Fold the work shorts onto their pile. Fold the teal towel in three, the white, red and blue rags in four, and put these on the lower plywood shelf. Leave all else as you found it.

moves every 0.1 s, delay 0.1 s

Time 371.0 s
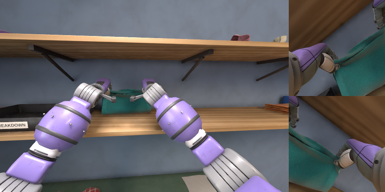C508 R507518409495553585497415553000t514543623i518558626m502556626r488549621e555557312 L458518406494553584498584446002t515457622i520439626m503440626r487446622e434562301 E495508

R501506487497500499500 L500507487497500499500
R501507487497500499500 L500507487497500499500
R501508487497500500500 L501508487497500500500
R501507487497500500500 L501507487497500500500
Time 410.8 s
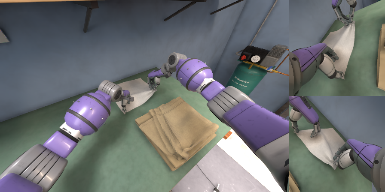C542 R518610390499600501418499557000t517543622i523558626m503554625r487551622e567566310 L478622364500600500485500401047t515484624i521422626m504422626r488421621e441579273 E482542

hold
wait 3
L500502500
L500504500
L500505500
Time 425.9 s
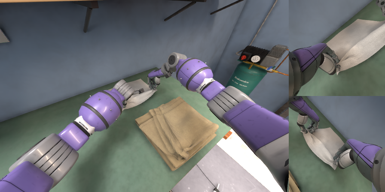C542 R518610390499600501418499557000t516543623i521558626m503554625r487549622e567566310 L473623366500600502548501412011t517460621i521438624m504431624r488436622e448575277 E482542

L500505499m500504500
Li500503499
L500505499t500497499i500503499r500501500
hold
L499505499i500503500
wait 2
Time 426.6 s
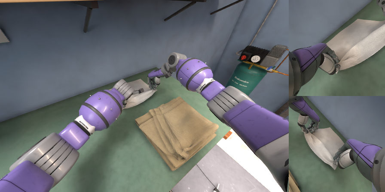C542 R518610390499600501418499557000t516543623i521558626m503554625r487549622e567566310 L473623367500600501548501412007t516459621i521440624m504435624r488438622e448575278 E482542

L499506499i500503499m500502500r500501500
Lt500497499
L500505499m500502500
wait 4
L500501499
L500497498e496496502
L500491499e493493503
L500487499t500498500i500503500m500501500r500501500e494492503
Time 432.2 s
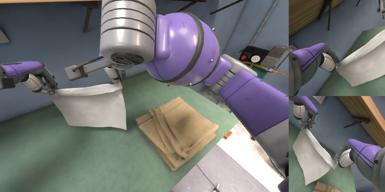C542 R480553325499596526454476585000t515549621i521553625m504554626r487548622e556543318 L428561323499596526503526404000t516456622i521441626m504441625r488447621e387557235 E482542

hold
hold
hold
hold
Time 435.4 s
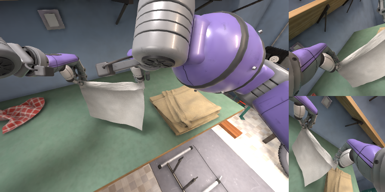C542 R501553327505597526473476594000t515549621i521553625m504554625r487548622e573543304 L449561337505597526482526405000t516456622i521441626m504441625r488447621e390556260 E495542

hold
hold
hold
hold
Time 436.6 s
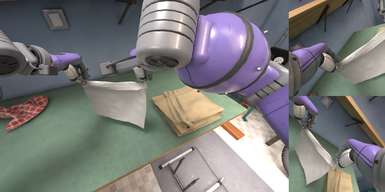C542 R502553327505597526474476594000t515549621i521553625m504554625r487548622e574543304 L450561337505597526481526405000t516456622i521441626m504441625r488447621e391556261 E495542

hold
hold
hold
hold
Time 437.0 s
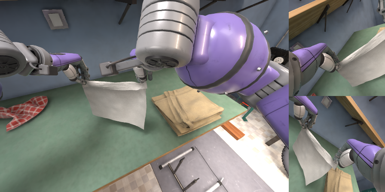C542 R502553327505597526474476594000t515549621i521553625m504554625r487548622e574543304 L450561337505597526481526405000t516456622i521441626m504441625r488447621e391556261 E495542

hold
hold
hold
hold
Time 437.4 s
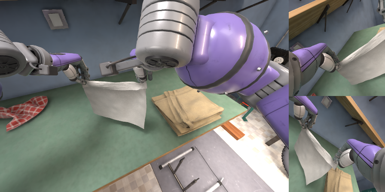C542 R502553327505597526474476594000t515549621i521553625m504554625r487548622e574543304 L450561337505597526481526405000t516456622i521441626m504441625r488447621e391556261 E495542

hold
hold
hold
hold
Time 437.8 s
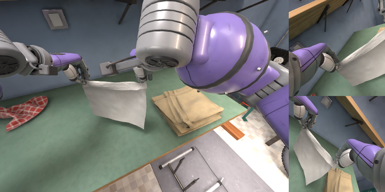C542 R502553327505597526474476594000t515549621i521553625m504554625r487548622e574543304 L450561337505597526481526405000t516456622i521441626m504441625r488447621e391556261 E495542

R499500499 L499500500
R492500496500502500500e492492503 L493500500500502500500
R484501492499503500500e485486506 L486501501499503500500
R480502490499504500500e480481506 L483502500499504500500
R481503490499504500500e481482505 L484503500499504500500
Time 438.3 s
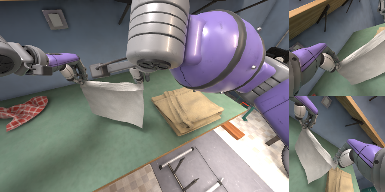C542 R497554325505597525477477595000t515549621i521553625m504554625r487548622e568538306 L446561338506597525478525406000t516456622i521441626m504441625r488447621e388555257 E495542

R483503490498504500500e482482504 L485503500499504501500
R485505491498504501500e481484502 L487505499498504501500
R485506491498505501500e482484502 L488506498498505500500
R487506491499505500500e485485502 L489506498499505500500
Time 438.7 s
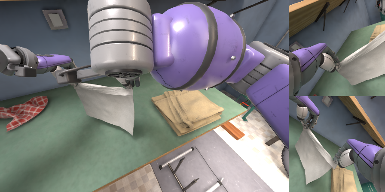C542 R490556321506597522483479596000t515549621i521553625m504554625r487548622e561531307 L440563337506597522472523407000t516456623i521441626m504442625r488447621e385554252 E495542

R489508492499505500500e486487501 L490508498499505500500
R491510493498504501500e490489500 L491509498498504500500
R494515494497503501500e495492500 L494515496497503501500
R497519495497501501500e498493499 L497520496497501501500
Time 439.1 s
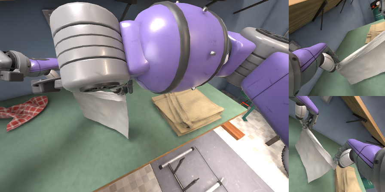C542 R486560317507598519490481598000t515549621i521553625m504554625r487548622e556526307 L436567336507598519466521408000t516456623i521441626m504442625r488447621e384554248 E495542

R501521500497500501500e505496499 L501521500497500501500
R503520506496500501500e511503500 L503521506497500501500
R506520514496500501500e514510500 L506520514497500502500
R507519519497500501500e517512500 L507519519497500502500
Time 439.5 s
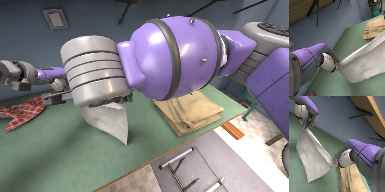C542 R486567318506599515491485598000t515549621i521553625m504554625r487548622e558526307 L436575336506599515465517408000t516456623i521441626m504442625r488447621e384556249 E495542

R508518520498500501500 L507518520497500501500
R508518519498500501500 L507518519498500501500
R507517519498500501500 L507517519498500501500
R507517519497500501500 L507517519498500501500
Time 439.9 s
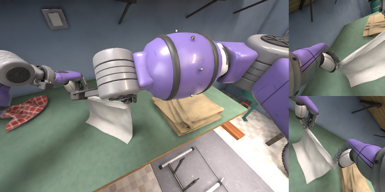C542 R489575325504599511491489599000t515549621i521553625m504554626r487548622e564531306 L439583344504599511465512407000t516456623i521441626m504442625r488447621e390561257 E495542

R507517519 L507517519498500501500
R507517519498500501500 L507516519498500501500
R507516518498500501500 L507516518498500501500
R507515517498500501500e507505498 L506515517
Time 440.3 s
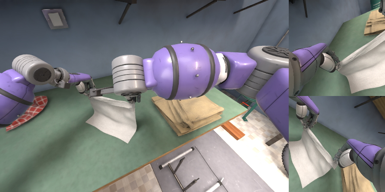C542 R492583333503600507491493599000t515549621i521553625m504554626r487548622e568535306 L442590352503600507464508407000t516456623i521441626m504442625r488447621e396564264 E495542

R506514517498500501500t503515493 L506515517499500501500
R506513516 L505513516498500501500
R506514515499500501500 L506513515498500501500
R506513514498500501500 L506513514
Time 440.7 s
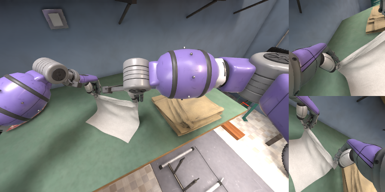C542 R494589341502600505491496599000t515549621i521553625m503554626r487548622e571538305 L445596359502600505464505407000t516456623i521442626m504442625r488447621e402566270 E495542

R505512514 L505512514499500501500
R505511513499500501500 L504511514
R505511513499500501500 L504510513499500500500
R504510512499500501500 L505510512498500501500
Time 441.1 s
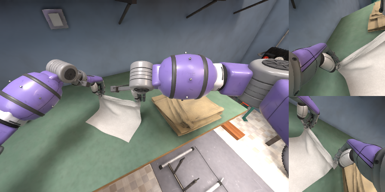C542 R497595347501600502491498600000t515549621i521553626m503554626r487548622e573542304 L447602366501600502464502407000t516456623i521442626m504442625r488447621e409567276 E495542

R504510512499500500500 L505510512
R504509511499501500500 L504509511
R503505507499500500500 L502506506500500500500
R501501502
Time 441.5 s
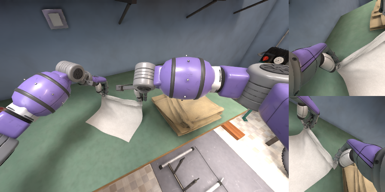C542 R498598351500600500491500600000t515549621i521553626m503554626r487548622e573543304 L449606370500600500464500407000t516456623i521442626m504442625r488447621e413567279 E495542

L500500500
hold
hold
hold
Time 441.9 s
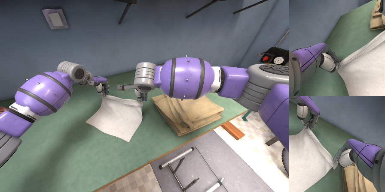C542 R499599352500600500491500600000t515549621i521554626m503554626r487548622e573544304 L449606371500600500464500407000t516456623i521442626m504442625r488447621e414568280 E495542

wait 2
R498501496499501501500 L498500498499500500500
R497502492498502501500e499499500 L496500496498501501500
R496503490498502501500e497498501 L496500495498502501500
R495503491498502501500 L497501495498502501500
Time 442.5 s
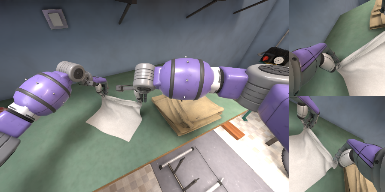C542 R497600349499600498493502600000t515549621i521554626m503554626r487548622e573544304 L448606370499600499463498407000t516456623i521442626m504442625r488447621e413567279 E495542

R495503491498502501500 L497502495497502501500
R495502490498502501500 L496501495497502501500
R495504489497502501500 L495501495497502501500
R495505488497503501500 L495501494497502501500
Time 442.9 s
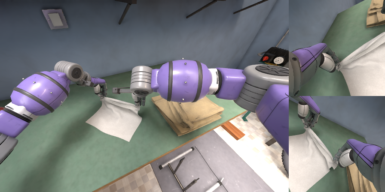C542 R496601346497600495495504600000t515549621i521554626m503554626r487548622e572544304 L447607367498600495461495408000t516456623i521442626m504442625r488447621e412567279 E495542

R495505488497503501500 L495502494497502501500
R494505488497502501500 L495502494498502501500
R494505488497502501500 L495502493497502502500
R494506486497501501500 L495503492496501502500
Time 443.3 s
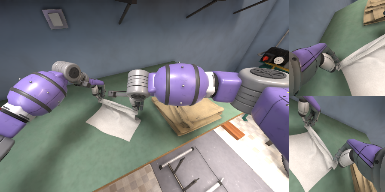C542 R493603340495599491499509600000t515549621i521554626m503554626r487548622e570547304 L444608364495599491458489410000t516456623i521442626m504442625r488447621e411566278 E495542

R493507484497500501500 L494503491497501501500
R492507483496500501500 L493503490497500501500
R492507483496500501500 L493504489496500502500
R493508483496500502500 L493505489496500502500
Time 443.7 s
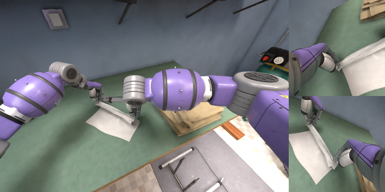C542 R489606333493599486499514599000t515549621i521554626m503554626r487548622e568549304 L442609360493599485458484411000t517456623i521442626m504442625r488447621e409566277 E495542

R493510484496500502500e497505499 L494505490496500502500
R493510486497500502500e496504500 L494505492497500502500
R495510489497500501500 L495506494497500502500
R497511492497500501500 L496508496497500501500
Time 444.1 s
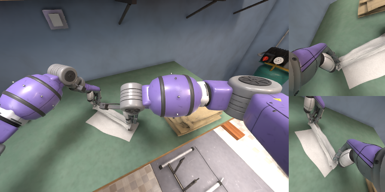C542 R486610326490598481499519598000t515549621i521554626m503554626r487548622e567552304 L439612356490598480458478412000t517456623i521442626m504442625r488447621e408567275 E495542

R499511496 L498507499
R500513498500500499500 L499509500501500500500
R501514500503500498500 L499511500503500499500
R501514500505500497500 L499512501505500498500
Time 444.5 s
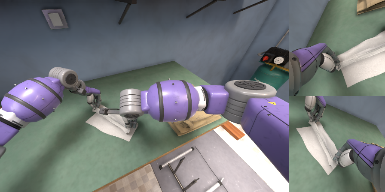C542 R485614325490598481499519598000t515549621i521554626m503554626r487548622e566554303 L439615355490598480458478412000t517456623i521442626m504442625r488447621e408568275 E495542

R501512501505500497500 L499510502506500497500e494504491
R502509502506500497500 L499508502506500497500
R502508502506500497500 L500506502506500497500
R502507501506500497500 L500505503507499497500
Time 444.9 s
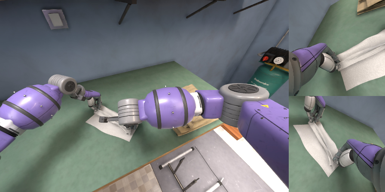C542 R486619326494599489500511599000t515549621i521554626m503554626r487548622e564556303 L439619356494599488457487411000t517456623i521442626m504442625r488447621e406570272 E495542

R502506501505500497500 L500504504507499497500
R501504502505500497500 L501504503505500498500i499517493
R501502502 L501502502503500499500
R501501501501500499500
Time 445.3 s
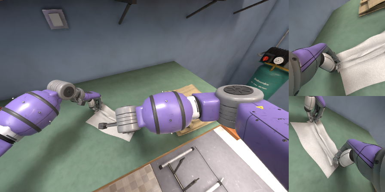C542 R486621327498600496500504600000t515549621i521554626m503554626r487548622e562558303 L440621357498600496457496410000t517456623i522442626m504442625r488447621e405572268 E495542

L500500500
hold
hold
R501496501 L500497501
R501492502 L501494502
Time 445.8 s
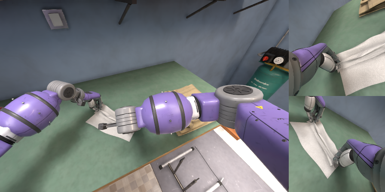C542 R487620327498600497500503600000t515549621i521554626m503554626r487548622e563557303 L440621357498600496457496410000t517456623i522442626m504442625r488447621e404572268 E495542

R502489503e501491502 L501492502
R502487503e502489503 L502493502
R502486504 L501493502500501500500
R502487504 L502493503
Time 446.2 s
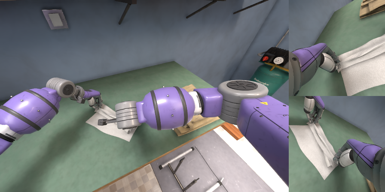C542 R488615329498600497500503600000t515549621i521554626m503554626r487548622e563554304 L440617358498600496457496410000t517456623i522442626m504442625r488447621e405571269 E495542

R502487505 L502491504
R503487505 L502492503
R503486506 L502492503501500500500
R503485507501500499500 L503492504
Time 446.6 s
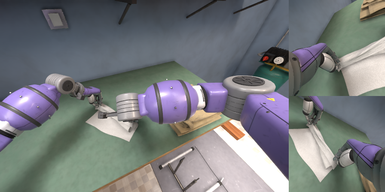C542 R489610330498600496500504600000t515549621i521554626m503554626r487548622e565551304 L441614359498600496456496410000t517456623i522442626m504442625r488447621e405570270 E495542

R503485507 L504491505
R504485508 L503491506501500499500
R505483510501500500500 L504491507
R505482511e505486501 L504490507
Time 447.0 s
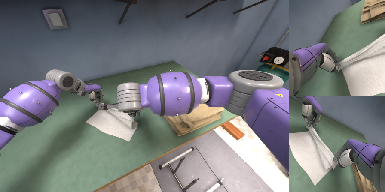C542 R490603334499600498500502600000t515549621i521554626m503554626r487548622e566548305 L442611362499600498456498410000t517456623i522442626m504442625r488447621e406569272 E495542

R505484511501500499500 L504490508501500500500
R506485513502500499500 L505492508
R507489514 L505495509501500499500
R507493514501500500500 L505496510502500499500
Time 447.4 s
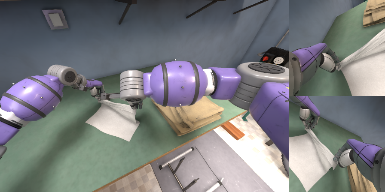C542 R493596340500600500500500600000t515549621i521554626m503554626r487548622e568543305 L445607366500600499456499410000t517456623i522442626m504442625r488447621e409568276 E495542

R507499515502500499500 L505499510502500499500
R507504515 L505502510502500499500
R507508515502500499500 L504504510502500499500
R507510516502500499500 L505504510502500500500
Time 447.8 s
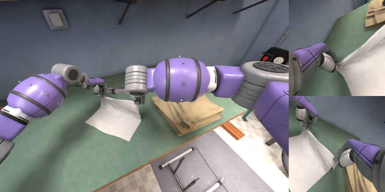C542 R496597346501600502500498600000t515549621i521554626m503554626r487548622e570543305 L447607370501600502456502410000t517456623i522442626m504442625r488447621e412568278 E495542

R507511515502500499500 L505504510502500500500
R507511514502500499500 L505505510502500499500
R506511513502500500500 L504505508502500499500
R506510512502500500500e502503499 L503505507502500499500
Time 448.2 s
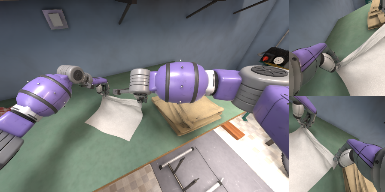C542 R499602353502600505500495600000t515549621i521554626m503554626r487548622e571546304 L449609374502600505456505410000t517456623i522442626m504442625r488447621e415568280 E495542

R505510510e500501500 L503505506
R505510510501500499500 L503505506501500500500
R504510509501500499500 L502505506501500500500
R504510508 L503505505501500499500
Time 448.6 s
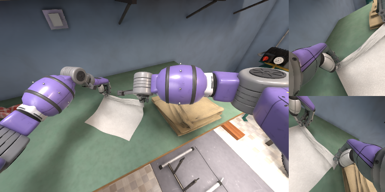C542 R501606357504600506500494600000t515549621i521554626m503554626r487548622e570547304 L450611377503600506456507410000t517456623i522442626m504442625r488447621e418569282 E495542

R503510507501500500500 L502505504501500499500
R503511506502500500500 L502505504
R503510506 L502505504501500500500
R503509506 L502505504
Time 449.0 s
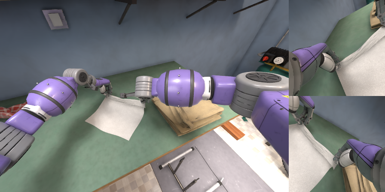C542 R503611360504600508500492600000t515549621i521554626m503554626r487548622e570549304 L451613379504600507456508410000t517456623i522442626m504442625r488447621e420569282 E495542

R502506504 L501504502501500500500
hold
hold
hold
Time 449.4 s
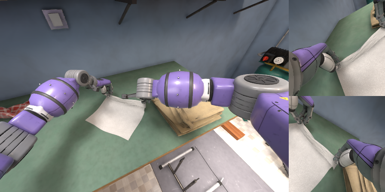C542 R503612361504600508500492600000t515549621i521554626m503554626r487548622e570550304 L452614379504600508456509410000t517456623i522442626m504442625r488447621e420570283 E495542

hold
R499497498499500500500 L498498498499500500500
R497494495498500500500 L497497496498500501500
R496492494497500501500 L496496496497500501500
R497493494497500501500 L497497495497500501500
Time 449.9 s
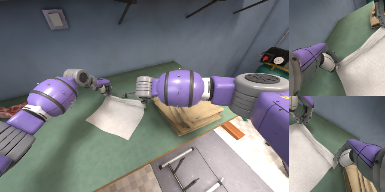C542 R502610359503600505500495600000t515549621i521554626m503554626r487548622e570549304 L451613378503600506456506410000t517456623i522442626m504442625r488447621e420569283 E495542

R497494494497500501500 L497497495497500501500
R496494493497500501500 L497497495496500502500
R496494493497500502500 L497497495496500502500
R496494492497500502500 L497497495497500501500
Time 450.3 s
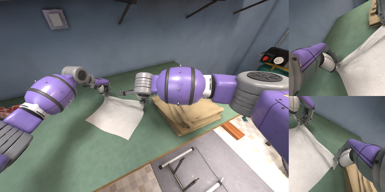C542 R501608357501600502500498600000t515549621i521554626m503554626r487548622e570548304 L449612376501600501456501410000t517456623i522442626m504442625r488447621e419568283 E495542

R496495491497500501500e500494501 L496497495497500501500
R495495491497500501500 L496496495497500501500
R494495490497500501500 L497496494497500502500
R494495489497500502500 L497497494497500502500
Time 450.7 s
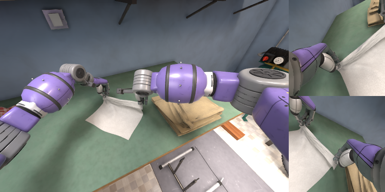C542 R498605352499600497500503600000t515549621i521554626m503554626r487548622e570546304 L447611373499600496456496410000t517456623i522442626m504442625r488447621e417566283 E495542

R494495488496500502500 L497497494497500502500
R494496488496500501500 L496498494496500501500
R493497488497500501500 L496499494496500501500
R493499488497500502500 L496499493497500502500
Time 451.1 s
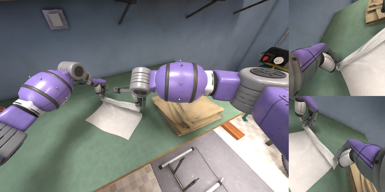C542 R496604347497600493500507600000t515549621i521554626m503554626r487548622e570546304 L446610371497600492457491410000t517456623i522442626m504442625r488447621e417566283 E495542

R494501487496500502500 L496500492497500502500
R493502486496500501500 L495502491496500502500
R493504486496500501500 L495503491496500501500
R493505486496500502500 L495503491496500501500
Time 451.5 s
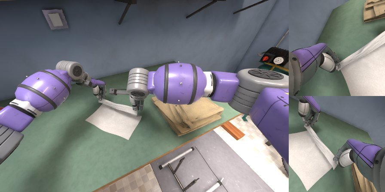C542 R492604341494599487500513599000t515549621i521554626m503554626r487548622e569547304 L444610366494599486457485411000t517456623i522442626m504442625r488447621e415565282 E495542

R494505487497500502500 L495503492497500502500
R494506488497500502500e498501500 L495504492497500502500
R494507488497500501500 L495505492497500501500
R494508489497500501500 L495506491497500501500
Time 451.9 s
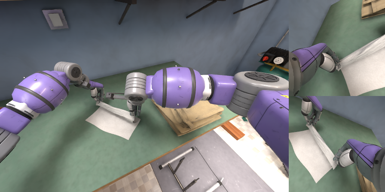C542 R489607335492598482499518598000t515549621i521554626m503554626r487548622e568549304 L441612363492598482457480412000t517456623i522442626m504442625r488447621e413566280 E495542

R494510489497500501500 L496507492497500501500
R495510490498500501500 L497506493498500501500
R496510491 L497506495
R496511492501500500500 L497506495
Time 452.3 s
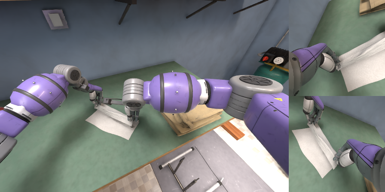C542 R487611331490597479499521598000t515549621i521554626m503554626r487548622e567552304 L440615360490597479458477412000t517456623i522442626m504442625r488447621e412567279 E495542

R496511493502500499500 L498507496502500499500
R497512493503500498500 L498507496504500498500
R498511494504500498500 L498506496504500498500
R498510496504500498500 L498506497503500498500
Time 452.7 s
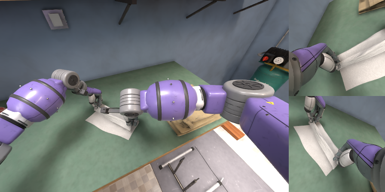C542 R486616328492598483499517599000t515549621i521554626m503554626r487548622e565554304 L439617358492598483457481412000t517456623i522442626m504442625r488447621e410568276 E495542

R498508498504500498500 L500506499504500498500
R499507499505500498500 L500505499505500498500
R501507499505500498500 L500504500506500498500e492502491
R501506500505500498500 L500504500505500497500
